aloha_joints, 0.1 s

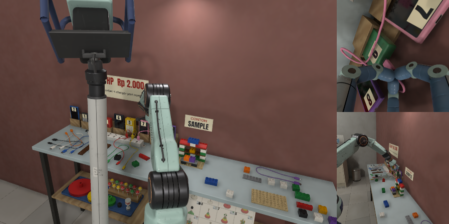R joints -20 43 73 -44 31 65, 714 175 147, 60 -13 -79, 77 -18 62, 1, tips 0 -5 129, 9 6 131, -8 6 131. Torso joints 282. Base. Camera -644 -75 829, 91 12 -39, 14 -99 4
[-0.346, 0.751, 1.268, -0.776, 0.538, 1.140, 0.01, 0.000, -0.005, 0.129, 0.009, 0.006, 0.131, -0.008, 0.006, 0.131, 0.282, 0.000, 0.000, 0.000]

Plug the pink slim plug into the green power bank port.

[-0.345, 0.769, 1.263, -0.785, 0.532, 1.150, 0.00, 0.000, 0.000, 0.126, -0.002, -0.001, 0.123, 0.003, -0.001, 0.123, 0.281, 0.000, 0.000, 0.000]
